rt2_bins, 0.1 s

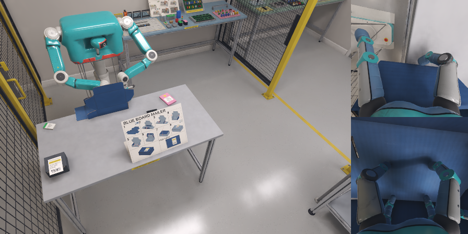R 400 -45 865, 0 0 -100, 68 73 0, 99, tips 0 -57 123, 56 0 123, 0 56 123, -56 0 123. L 368 99 863, 11 -8 -99, 58 81 0, 47, tips 0 30 112, 92 0 112, 0 -30 112, -96 0 108. Base. Camera 1775 -200 2185, -59 33 -74, 44 90 5

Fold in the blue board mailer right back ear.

0 128 128 128 128 128 128 54 128 128 128 128 128 127 128 128 128 128 128 128 128 128 128 128 128 128 160 128 128 128 128 128 128 128 128 128 128 128 128 128 128 128
